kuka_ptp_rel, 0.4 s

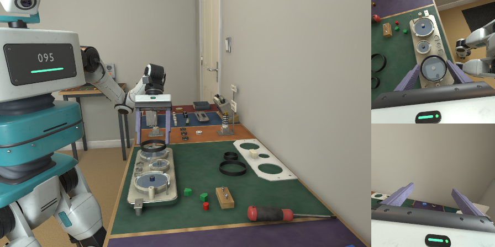R joints 41 53 26 139 -103 83 17, 428 -273 496, 91 41 -7, 42 -90 11, 128. L joints -5 46 11 137 78 -98 148, 324 222 80, 17 -49 -86, -94 -34 1, 89. Torso joints 337. Base. Camera 737 -504 395, -35 89 -29, 93 36 -3

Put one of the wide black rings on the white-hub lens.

L: PTP_REL {A1 -2.10, A2 -0.90, A3 -0.71, A4 -0.43, A5 -2.55, A6 1.73, A7 -2.09}
L: GRIP(83.6)
